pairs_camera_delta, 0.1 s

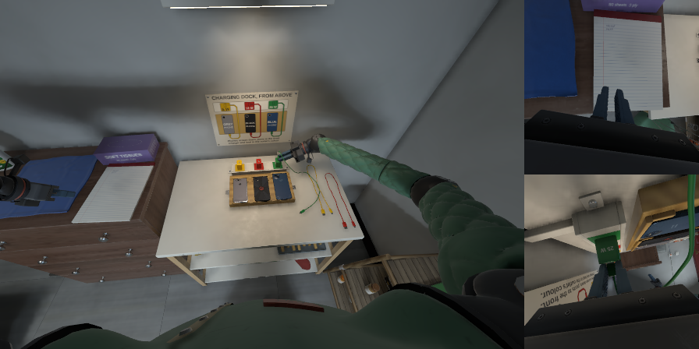R 98 -89 1018, -89 35 29, 9 77 -64, 15. L -667 66 650, 8 20 98, 99 12 -11, 13. Base. Head -6 50. Camera 1611, 0 -64 -77

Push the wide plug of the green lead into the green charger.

R: position x=+0 y=+3 z=+2 rotation rx=-0.1 ry=+0.7 rz=-0.6 grip=-9 | L: position x=+0 y=+0 z=+0 | base forward=+0 left=+0 turn_left=+0.0
